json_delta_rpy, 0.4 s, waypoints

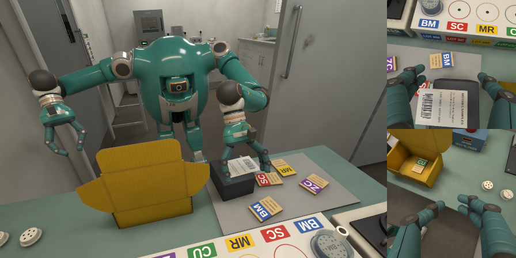R 464 -392 177, 52 23 -82, 42 -91 1, 23, tips 0 -21 145, 12 19 147, -12 19 147. L 652 120 123, 49 8 -87, 8 -100 -5, 101, tips 0 60 146, 12 -58 147, -12 -58 147. Base. Camera 1003 -90 504, -85 15 -51, 21 98 -5

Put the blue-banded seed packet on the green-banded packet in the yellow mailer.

{"right": {"position": {"x": 0.0, "y": -0.1, "z": 0.1}, "thumb": {"thumb_x": 0.0, "thumb_y": -0.3, "thumb_z": 0.1}, "index": {"index_x": 0.0, "index_y": 0.4, "index_z": 0.1}, "middle": {"middle_x": 0.0, "middle_y": 0.4, "middle_z": 0.1}}, "left": {"position": {"x": 49.0, "y": 44.1, "z": -20.0}, "rotation": {"roll": -0.3, "pitch": 1.1, "yaw": 2.9}, "thumb": {"thumb_x": 0.0, "thumb_y": 0.2, "thumb_z": -0.1}, "index": {"index_x": 0.0, "index_y": -0.4, "index_z": -0.1}, "middle": {"middle_x": 0.0, "middle_y": -0.2, "middle_z": -0.1}}, "base": {"forward": -0.3, "left": 0.0, "turn_left": 0.0}}
